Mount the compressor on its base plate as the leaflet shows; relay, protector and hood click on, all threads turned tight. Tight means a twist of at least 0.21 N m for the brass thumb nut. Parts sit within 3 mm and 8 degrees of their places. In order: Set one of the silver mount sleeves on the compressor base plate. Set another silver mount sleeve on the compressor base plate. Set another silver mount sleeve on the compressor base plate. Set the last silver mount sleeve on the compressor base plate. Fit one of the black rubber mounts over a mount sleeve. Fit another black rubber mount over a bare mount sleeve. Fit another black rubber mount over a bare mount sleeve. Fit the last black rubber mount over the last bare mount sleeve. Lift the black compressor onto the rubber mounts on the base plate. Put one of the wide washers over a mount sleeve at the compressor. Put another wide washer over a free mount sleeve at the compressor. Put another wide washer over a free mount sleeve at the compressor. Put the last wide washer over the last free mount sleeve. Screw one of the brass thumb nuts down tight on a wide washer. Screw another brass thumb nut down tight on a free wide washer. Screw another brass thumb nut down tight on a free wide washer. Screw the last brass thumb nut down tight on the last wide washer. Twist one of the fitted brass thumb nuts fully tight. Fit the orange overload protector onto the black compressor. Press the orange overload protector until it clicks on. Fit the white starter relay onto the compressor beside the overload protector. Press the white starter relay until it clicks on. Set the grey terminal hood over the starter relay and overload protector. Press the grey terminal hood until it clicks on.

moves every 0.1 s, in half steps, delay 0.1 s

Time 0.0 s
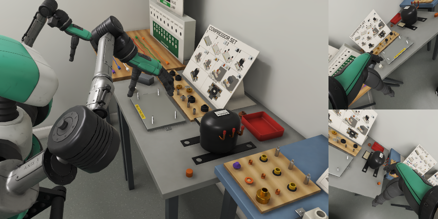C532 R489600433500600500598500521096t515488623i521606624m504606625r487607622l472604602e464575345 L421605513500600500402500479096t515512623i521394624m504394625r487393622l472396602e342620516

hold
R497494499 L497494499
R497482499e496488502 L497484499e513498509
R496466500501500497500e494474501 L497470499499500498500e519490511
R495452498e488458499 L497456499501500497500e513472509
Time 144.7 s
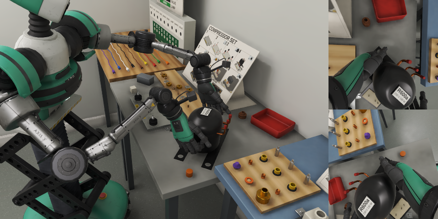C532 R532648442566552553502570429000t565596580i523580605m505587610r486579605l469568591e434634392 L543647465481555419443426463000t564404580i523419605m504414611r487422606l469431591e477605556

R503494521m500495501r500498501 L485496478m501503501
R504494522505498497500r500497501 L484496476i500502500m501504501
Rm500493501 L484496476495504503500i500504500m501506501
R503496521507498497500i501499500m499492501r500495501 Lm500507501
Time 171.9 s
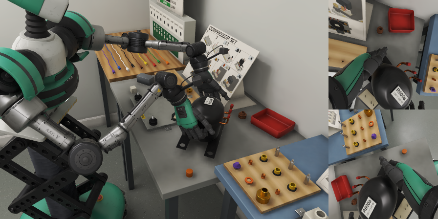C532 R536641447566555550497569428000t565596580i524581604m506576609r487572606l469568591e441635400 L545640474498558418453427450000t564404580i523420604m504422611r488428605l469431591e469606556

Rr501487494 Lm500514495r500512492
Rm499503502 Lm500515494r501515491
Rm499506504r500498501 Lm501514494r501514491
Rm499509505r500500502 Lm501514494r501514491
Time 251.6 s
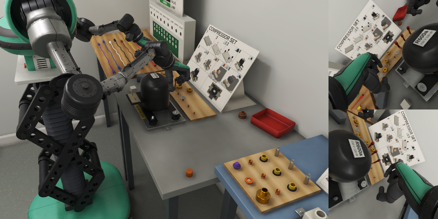C532 R513630490517598488556500583019t517523607i517571608m506544574r490540566l478539559e446589405 L486629550501600504400501497019t517477607i517429608m507456574r490459566l479461560e398603602

L511476537495504503500e500460538
L505486520e499478521
L502496508
hold
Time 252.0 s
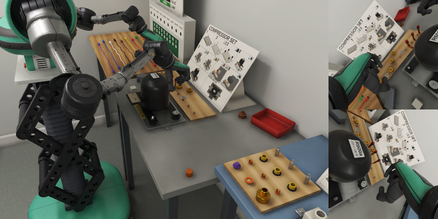C532 R513630490517598488556500583019t517523607i517571608m506544574r490540566l478539559e446589405 L488625559500600500400500501019t517477607i517429608m507456574r490459566l479461560e399594611

hold
hold
L510518511499504498500t500503500i500497500
L519542526499510498500
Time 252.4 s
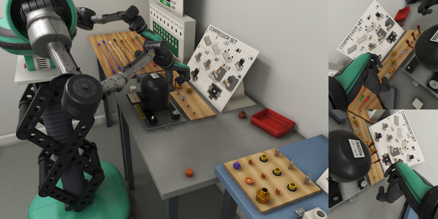C532 R513630490517598488556500583019t517523607i517571608m506544574r490540566l478539559e446589405 L489625559500600500400500501020t517477607i517429608m507456574r490459566l479461560e399594611

L530566543500516500500
L538582553500520500500
L543590557500520500500
L542590555499520498500
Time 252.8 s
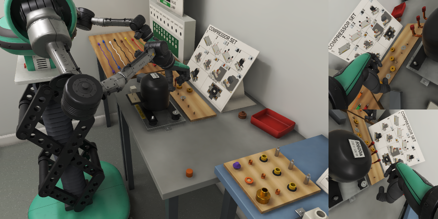C532 R513630490517598488556500583019t517523607i517571608m506544574r490540566l478539559e446589405 L496639568500600500401500513024t517480607i517427608m507456574r490459566l479461560e397594612

L535574545499518498500
L526554536501514497500
L516528519
hold
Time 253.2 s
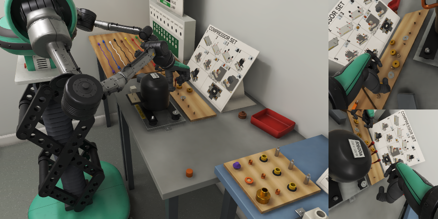C532 R513630490517598488556500583019t517523607i517571608m506544574r490540566l478539559e446589405 L502653577500600500403500524024t517480607i517426608m507456574r490459566l479461560e399595610

hold
hold
hold
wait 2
L500514500
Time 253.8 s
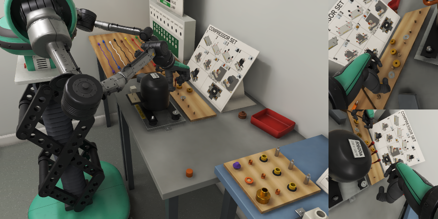C532 R513630490517598488556500583019t517523607i517571608m506544574r490540566l478539559e446589405 L503654577501600500403501524024t517480607i517426608m507456574r490459566l479461560e399595610

L499530498
L499544498
L502548499
L502546499
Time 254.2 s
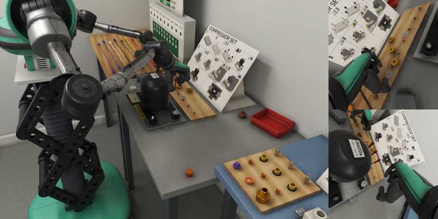C532 R513630490517598488556500583019t517523607i517571608m506544574r490540566l478539559e446589405 L502659577501600500403500524024t517480607i517426608m507456574r490459566l479461560e400597608

L500538500
L499524498
L500514500
hold
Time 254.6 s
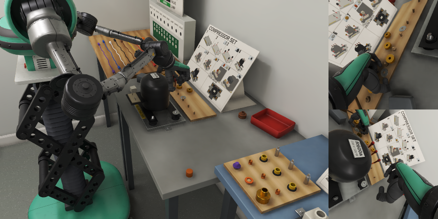C532 R513630490517598488556500583019t517523607i517571608m506544574r490540566l478539559e446589405 L503667577501600500403501524024t517480607i517427607m507456574r490459566l479461560e400599605

hold
Lt500495500i500505501
L497508499
hold
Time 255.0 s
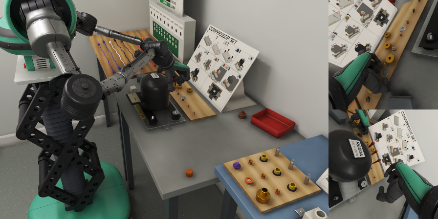C532 R513630490517598488556500583019t517523607i517571608m506544574r490540566l478539559e446589405 L503667577501600500403501524023t517480606i517427607m507456574r490459566l479461560e400599605

Lt500497500i500505500
hold
Lt500498500i500505500
Lt501498500i501505500
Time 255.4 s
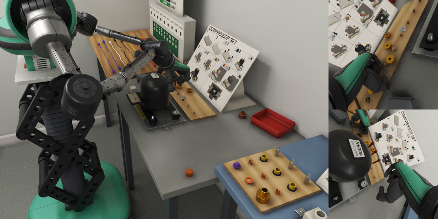C532 R513630490517598488556500583019t517523607i517571608m506544574r490540566l478539559e446589405 L503667577502600500403502524016t517475606i517431607m507456574r490459566l479461560e400599605

L496508502t501498500
Lt501497500i501504500
Lt501496501i500504501
Li500504501
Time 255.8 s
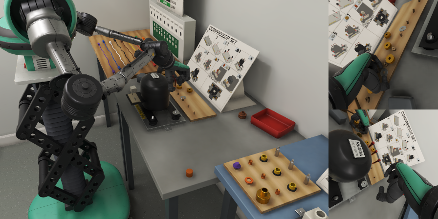C532 R513630490517598488556500583019t517523607i517571608m506544574r490540566l478539559e446589405 L503667577501600500403501524013t517474606i518435607m507456574r490459566l479461560e400599605

Lt500496500i500504500
Lt500499499i500501499
Lt501496498i501503498m500500497r500500497l500500498
hold
Li501504499m500500497r500500497l501500497
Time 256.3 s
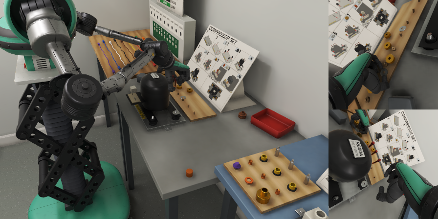C532 R513630490517598488556500583019t517523607i517571608m506544574r490540566l478539559e446589405 L503667577501600500403501524012t517473606i518436607m507456573r490459565l479461559e400599605

Lm500500497r500500497
Lt500497499i500505499m500500497l501499498
Lm500500497r500500497l500500498
hold
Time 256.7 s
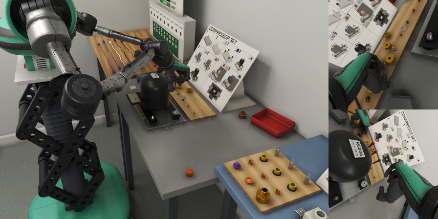C532 R513630490517598488556500583019t517523607i517571608m506544574r490540566l478539559e446589405 L503667577501600500403501524011t517472606i518435607m507456569r490459561l479460556e400599605

Lm500500497r500499497l500500498
hold
L498504501
L498500501m500499499r500499499l500499499
L498486501
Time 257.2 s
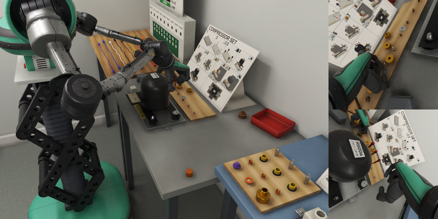C532 R513630490517598488556500583019t517523607i517571608m506544574r490540566l478539559e446589405 L503667577501600500403501524011t517472606i518435607m507456565r490459558l479460553e400599605

L498470501
L497450490
L493438468e500486513
L488448442
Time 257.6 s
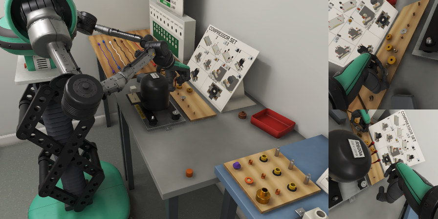C532 R513630490517598488556500583019t517523607i517571608m506544574r490540566l478539559e446589405 L502662576501600500403501524012t517472607i518436608m507455565r490458558l478459553e399598607

L481472418
L476494403
L475498401
L478498413
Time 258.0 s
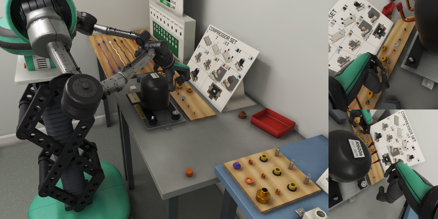C532 R513630490517598488556500583019t517523607i517571608m506544574r490540566l478539559e446589405 L499655561501600500403501524012t517472607i518436608m507455565r490458558l478459553e400599605

L484500430
L490500456
hold
L498500496498500501500
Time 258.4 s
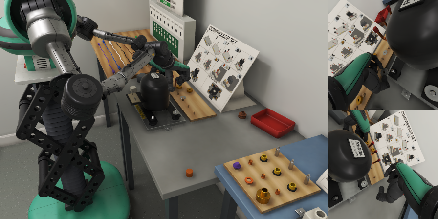C532 R513630490517598488556500583019t517523607i517571608m506544574r490540566l478539559e446589405 L495655546501600500403500524012t517472607i518436608m507455565r490458558l478459553e401603600

hold
hold
hold
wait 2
L496500491
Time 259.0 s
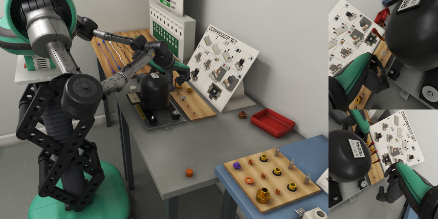C532 R513630490517598488556500583019t517523607i517571608m506544574r490540566l478539559e446589405 L495655546500600500403500524012t517472607i518436608m507455565r490458558l478459553e401603600

L490502480
L489506477
L489508481
hold
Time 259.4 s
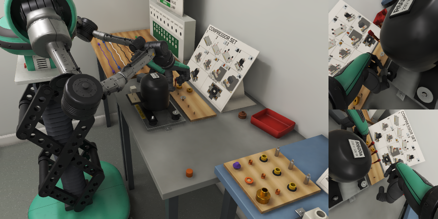C532 R513630490517598488556500583019t517523607i517571608m506544574r490540566l478539559e446589405 L494656542500600500403500524012t517472607i518436608m507455565r490458558l478459553e401605598

hold
hold
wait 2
L503504501
L505506502
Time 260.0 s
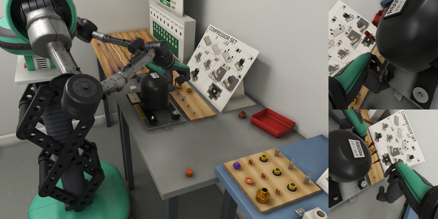C532 R513630490517598488556500583019t517523607i517571608m506544574r490540566l478539559e446589405 L493656542500600500403500524012t517472607i518436608m507455565r490458558l478459553e400605598

L505508502
L505508502
L503510501
L500510500
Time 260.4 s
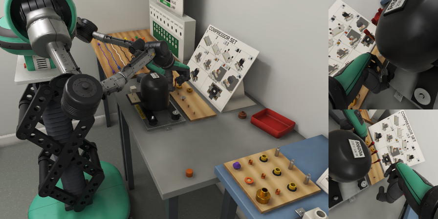C532 R513630490517598488556500583019t517523607i517571608m506544574r490540566l478539559e446589405 L494657542500600499403500524012t517472607i518436608m507455565r490458558l478459553e401605597

L500510500
hold
Lt499497498
hold
